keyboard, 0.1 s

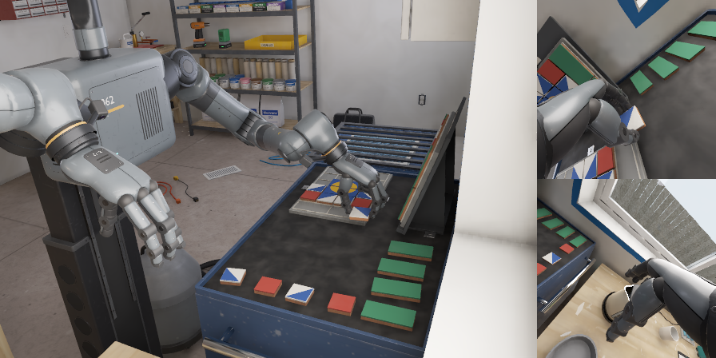R -203 326 544, -1 100 0, 90 1 -45, 96, tips 17 -13 122, 29 106 123, 6 107 125, -18 107 121. L 182 538 955, 6 100 0, -92 5 40, 40, tips 17 -16 124, 26 -72 125, 6 -72 124, -13 -40 59. Base. Camera 597, -3 42 91, 100 7 0

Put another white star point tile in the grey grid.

L> a5 w21 l1 x15
